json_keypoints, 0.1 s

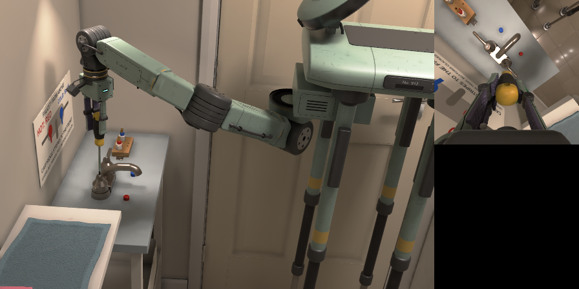R 757 85 237, 0 0 -100, -78 62 0, 31. Camera 331 1394 954, 6 -87 -49, -99 -10 6
{"arm": {"points": [756.6, 84.5, 356.6, 776.7, 68.8, 236.6, 737.0, 100.3, 236.5]}}

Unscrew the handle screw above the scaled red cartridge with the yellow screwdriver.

{"arm": {"points": [756.9, 83.1, 354.6, 777.5, 79.8, 234.6, 736.7, 86.6, 234.5]}}
